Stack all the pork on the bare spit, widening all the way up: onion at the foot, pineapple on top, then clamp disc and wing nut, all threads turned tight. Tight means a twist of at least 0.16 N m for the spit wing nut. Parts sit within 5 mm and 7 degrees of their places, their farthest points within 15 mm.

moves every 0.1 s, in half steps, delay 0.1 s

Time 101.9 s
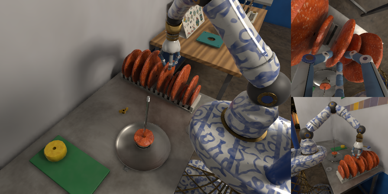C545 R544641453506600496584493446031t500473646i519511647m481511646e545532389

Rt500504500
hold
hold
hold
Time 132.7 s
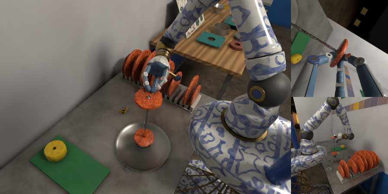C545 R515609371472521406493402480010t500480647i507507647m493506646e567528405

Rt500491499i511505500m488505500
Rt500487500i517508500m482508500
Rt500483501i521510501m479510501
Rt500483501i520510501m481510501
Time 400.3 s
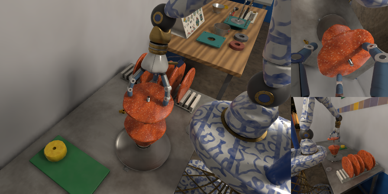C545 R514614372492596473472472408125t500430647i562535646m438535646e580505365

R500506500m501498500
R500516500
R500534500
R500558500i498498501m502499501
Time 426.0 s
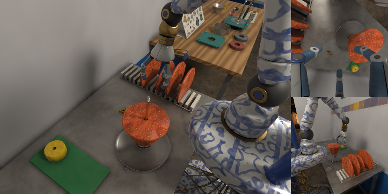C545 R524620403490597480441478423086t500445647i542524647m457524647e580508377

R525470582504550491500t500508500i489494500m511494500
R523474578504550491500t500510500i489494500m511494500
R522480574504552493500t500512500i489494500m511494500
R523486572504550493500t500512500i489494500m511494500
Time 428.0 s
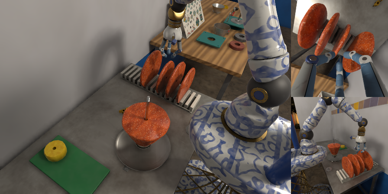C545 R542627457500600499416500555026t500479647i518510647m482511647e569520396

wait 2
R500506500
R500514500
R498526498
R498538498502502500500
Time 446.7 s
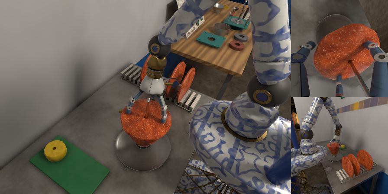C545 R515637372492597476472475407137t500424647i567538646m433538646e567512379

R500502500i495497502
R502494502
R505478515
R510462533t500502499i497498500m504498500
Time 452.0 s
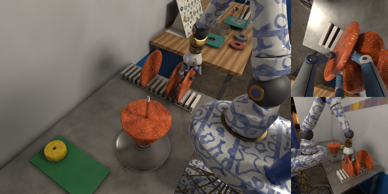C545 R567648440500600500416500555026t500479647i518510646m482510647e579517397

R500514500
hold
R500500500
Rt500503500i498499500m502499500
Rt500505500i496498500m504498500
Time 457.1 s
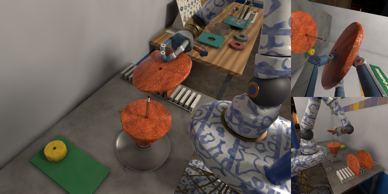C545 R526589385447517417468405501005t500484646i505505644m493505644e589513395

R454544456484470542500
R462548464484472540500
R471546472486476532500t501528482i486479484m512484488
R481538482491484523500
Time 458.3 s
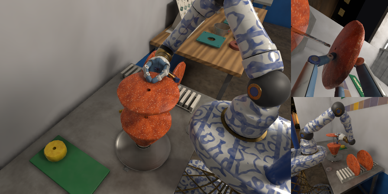C545 R515603374471488405503401511005t500483646i505505645m493505645e572541420

R502502498500500502500t501528482m511483488
R502506498501500504500
R504510499
R504512499502500502500
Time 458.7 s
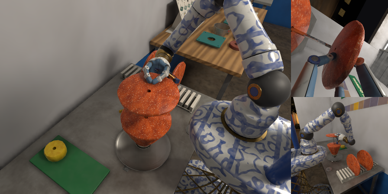C545 R515604374472489405505401510005t500483646i505505645m493504645e573541420

R504512499502500502500t501529482m510482489
R502512498
R502512500
R500508500502500500500
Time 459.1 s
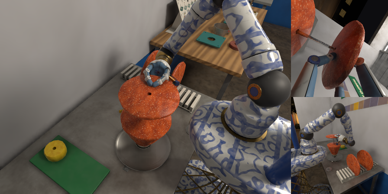C545 R516607374472490405506401509005t500483646i505505645m493504645e572543421

R500502500507500497500
R500500498513500496500
R500500498517500495500
R500502500522500494500
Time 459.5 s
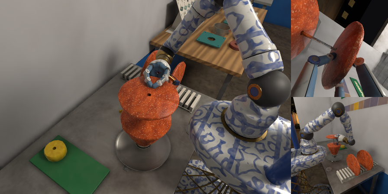C545 R516608374472497404504400502005t500483646i505505645m493504644e572541420

R500502500522500492500
R500504498522500494500t501529482i488479485m509482489
R500504498522500494500
R500504498517500495500
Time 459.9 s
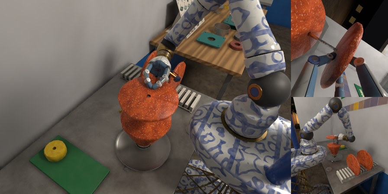C545 R516609374471512405500401488005t500483646i504505645m493504644e573534415

R500502498513500496500
hold
R500502500504498499500
hold
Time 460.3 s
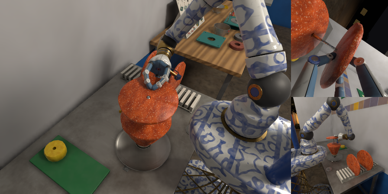C545 R516609373472519406498402481005t500483646i504505644m492504644e574530411

hold
R500502500502500498500t501523487i488487490m509489493
Rt500508496i497494497m502495498
Rt500499500i501500500m499500500
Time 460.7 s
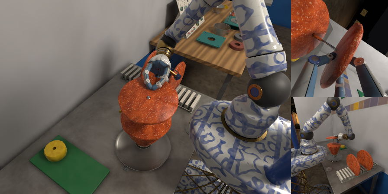C545 R516609373472520406497402480006t500483646i504505644m492505644e573530411

R500502500t500498500i501500500m499500500
Rt500499500i502501500m498501500
Rt500499499i502501500m498501500
Rt500495499i508503500m493504500
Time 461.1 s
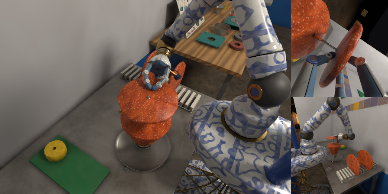C545 R516610373472521406497402479010t500480647i506506645m491506645e573530411

Rt500488499i519509501m485508501
Rt500484500i522511502m482510502
Rt500483501i521511502m481511502
Rt500483500i518510501m483510501
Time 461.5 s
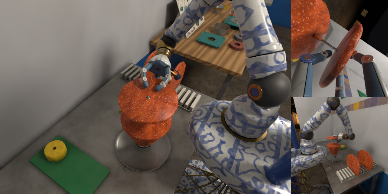C545 R516610373472521406497402479043t500466646i523515646m476514646e573530411

Rt500483500i517509500m483510500
Rt500482500i517509500m483510500
Rt500482500i517509500m483510500
Rt500482500i517509500m483510500
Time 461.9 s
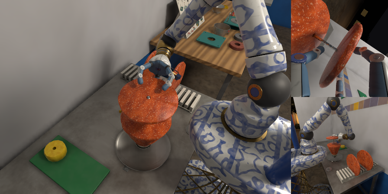C545 R516610373472521406497402479088t500445647i543525647m456525647e573530411

Rt500485500i517510500m483510500
Rt500485501i517510500m483509500
Rt500486500i513507500m488507500
Rt500493499i507504499
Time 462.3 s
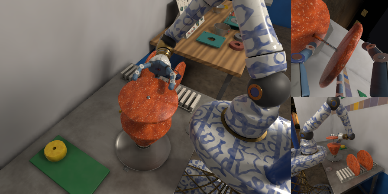C545 R516610373472521406497402479134t500424647i564537647m435537647e573530411

Rt500499499
hold
hold
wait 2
R500502500
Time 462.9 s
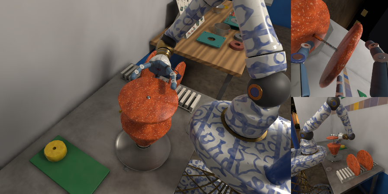C545 R516610373472521406497402479142t500421646i569540646m431540647e573530411

R500502502502500498500
R502502502507500497500
R502502502511500496500
R500502500513500496500
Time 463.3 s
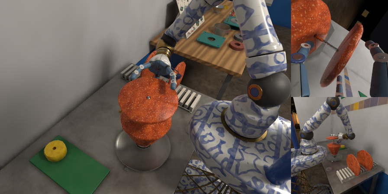C545 R516610374473524407496403476142t500421646i569540646m431540647e573529410

R500500500513500496500
R500500502513500496500
R500500502513502496500
R500500502513502496500
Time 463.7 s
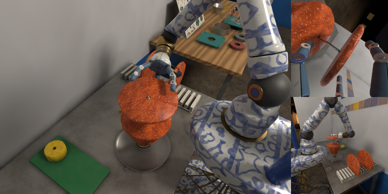C545 R516611374473533410493406467142t500421646i569540646m431540647e574525406

R502500502515500495500
R502500500517500495500
R500500500517500495500
R500500500517500495500
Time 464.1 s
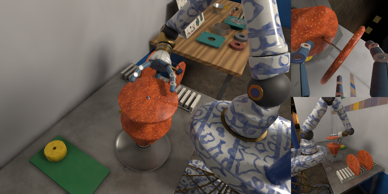C545 R516611375474544414490410457142t500421646i569540646m431540647e575521401

R500500500518500493500
R500500500518500493500
R500498500520500494500
R498498500520500494500
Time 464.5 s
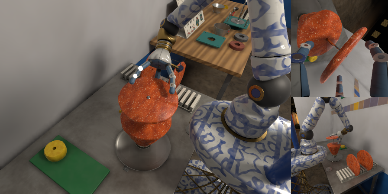C545 R516612375476556420486417446142t500421646i569540646m431540647e575517395

R498498500520500494500
R500498498519500496500
R500496498519502496500
R500496498520500494500
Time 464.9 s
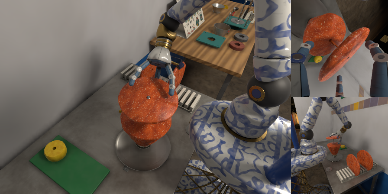C545 R516612375478567429483426435142t500421646i569540646m431540647e577513388

R498498498520500494500
R498498500520500494500
R498496498520500494500
R498496498520500494500
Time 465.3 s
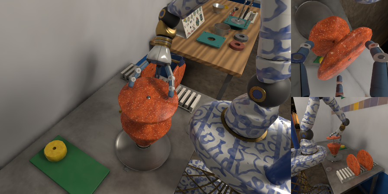C545 R516611375482577439479437425142t500421646i569540646m431540647e578509381

R497496495520502494500
R499496496520502494500
R499496496517500495500
R499496496517500495500
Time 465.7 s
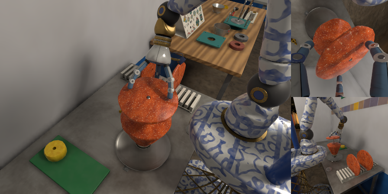C545 R516611375485586451476449418142t500421646i569540646m431540647e580507375

R499496496517500495500
R499494496517500495500
R498496498515500495500
R497496495515500495500
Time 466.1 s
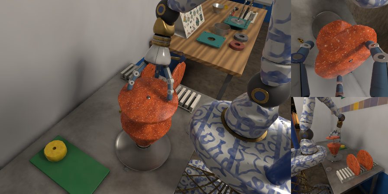C545 R515610374488592462474460412142t500421646i569540646m431540647e582505370

R497494493515500495500
R497494493513500496500
R497494493513500496500
R497496493511500496500
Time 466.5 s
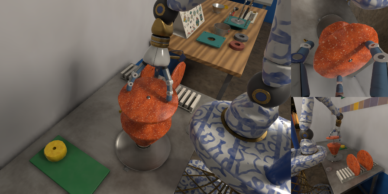C545 R515609373491595471473470409142t500421646i569540646m431540647e583504366

R497496493511500498500
R497496493509500498500
R499500496
R500504500
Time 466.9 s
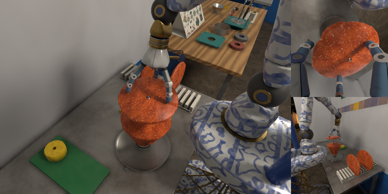C545 R515608372493597478472477407142t500421646i569540646m431540647e583504364

R502510502
R501514504
R502518502
R502520502
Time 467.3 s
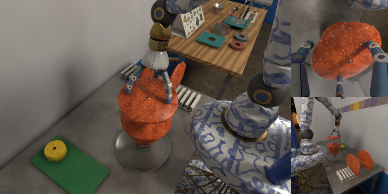C545 R515611373493597478472477407142t500421646i569541646m431540647e582504364

R500518500i500499501m500499500
R500514500i500498501m500498500
hold
Ri499497501
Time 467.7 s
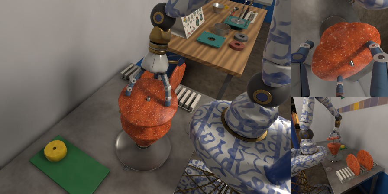C545 R515613373493597477472476407142t500421646i569541646m431541646e581505366

Rm500497500
Ri499497501m501497501
R500504502
R500516502i499496501m501497501
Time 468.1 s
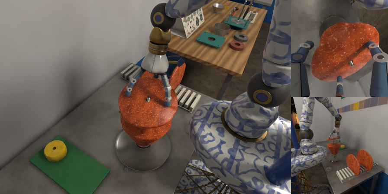C545 R515614372493597477472476407142t500421646i569541646m431541646e581505366

R500530500m501496501
R500554500i499496501
R500572498
R500574498m501497501
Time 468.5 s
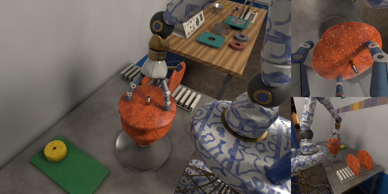C545 R515621373493597477472476407142t500421646i569540647m431540646e578506369

R500566498
R500552500
R500538500
R500526500
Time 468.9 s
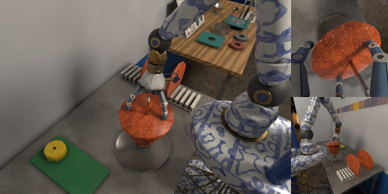C545 R515633372493597477472476407142t500421646i569539647m431539646e570510375

R500516498m501498501
R500512498i498498501
hold
R500510498i497497501
